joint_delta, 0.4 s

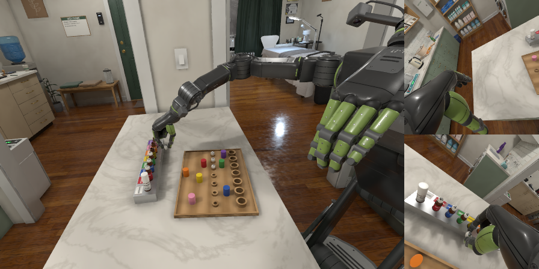R joints 92 55 -99 81 -121 59 -119, 619 -398 106, 3 -1 -100, 91 -41 4, 4, tips 15 32 124, 16 58 125, 6 45 64, -10 42 57, -22 41 52. L joints 113 41 -77 113 82 -97 71, 448 128 335, 0 0 -100, -100 0 0, 96, tips 15 12 123, 21 -106 124, 4 -106 125, -13 -107 122, -28 -104 102. Torso joints 453. Base. Camera 746 290 511, -33 -81 -48, -91 41 -6

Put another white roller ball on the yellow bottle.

R487446517317572443362496t501507498i501493498m500499500r500500500l500500500 L500500500501501500501500 B500500500
